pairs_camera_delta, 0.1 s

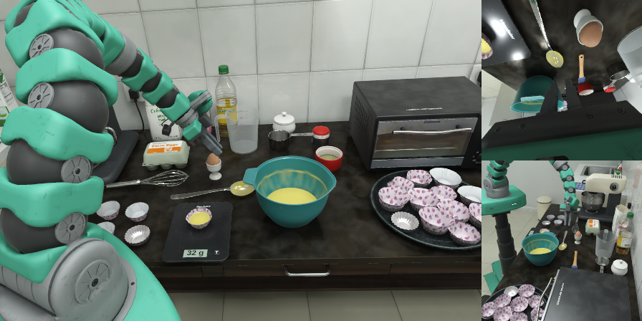R -69 -34 1023, 61 65 46, -3 -56 83, 15. Camera 698, -6 -83 -56

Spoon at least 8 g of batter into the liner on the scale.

position x=-13 y=+26 z=+11 rotation rx=-0.5 ry=-1.3 rz=+0.9 grip=+6
